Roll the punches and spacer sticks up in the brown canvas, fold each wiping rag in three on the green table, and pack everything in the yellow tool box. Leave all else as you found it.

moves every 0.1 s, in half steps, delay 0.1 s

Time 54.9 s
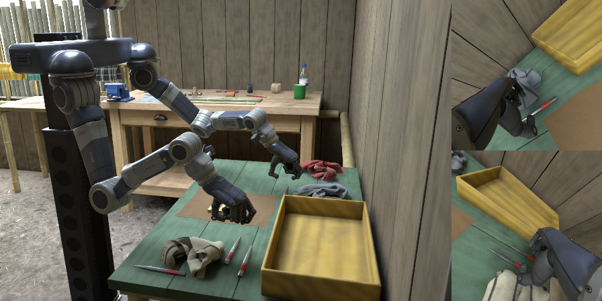C518 R498626481500600500595500469021t517522607i517573608m506543575r490540567l478539559e412616510 L547632570500600500406500533026t516483608i517427608m506457574r490460566l479461560e473597639

Ri501495500 Lt501491499i501505500
Rt500497499i500498499m500500499r500500499l501500500 Lt499502499i500502499l500500499
Rt500498500i500497500 Lt499504500i500502500
Rt500501500 Lt500499500i500501500
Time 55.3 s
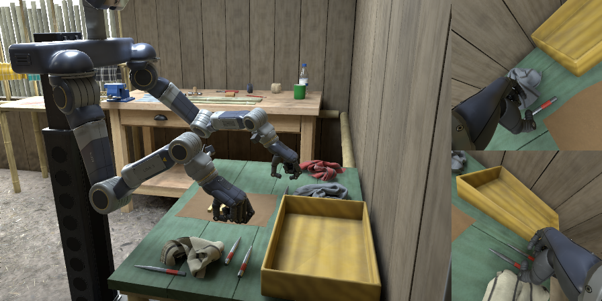C518 R498626481500600500595500469016t517524606i517567607m506543574r490540566l479539559e412616510 L547632570500600500406500533017t516477606i517433608m506457574r490460566l478461559e473597639

Rt500503500 Lt501497500
Rt500501499i500498499 Lt501496500
Rt500503498i501495498m500501499r500500499l500500499 Lt500499499i500503499
R498500501t500501500i500499500m500501500r500501500l500499500 L498500501t500496499i501505498m500500498r500500498l501500499
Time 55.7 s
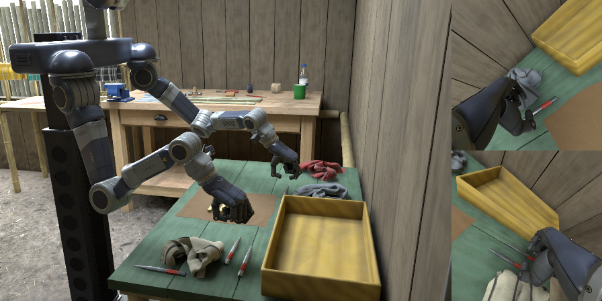C518 R498626481500600500595500469012t517527606i518565607m506543573r490540566l479539559e412616510 L547632570500600500406500533013t517474606i517434608m506457574r490460566l478461559e473597639

R498502501t500503499i500497499m500500499r500500499l500500499 Lt500500499i500501500m500499500r499500500l501500500
R498504501t500500501i499503501m500500501r500500501l500500501 L498502501t500499501i499498501
R498504501498500501500 L498502501500498500500t500500501i499497501r500500501l500500501
R497504503 L498502501m500500501
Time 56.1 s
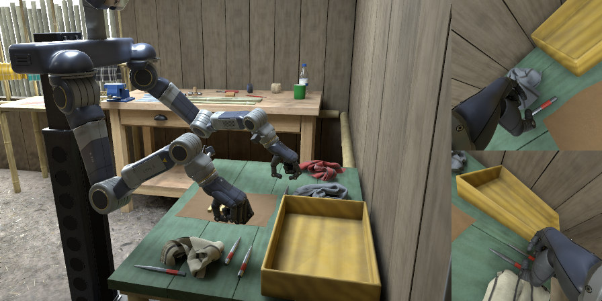C518 R498627481500600500595500469011t517528606i517566607m506543574r490540566l479539559e411616511 L547633570500600500406500533012t517472606i517434608m506456574r490460566l479461559e473597639

R497504503 L498502501
L500502503500498500500
R498502501 L500502503
R498504501 L498502501499498498500
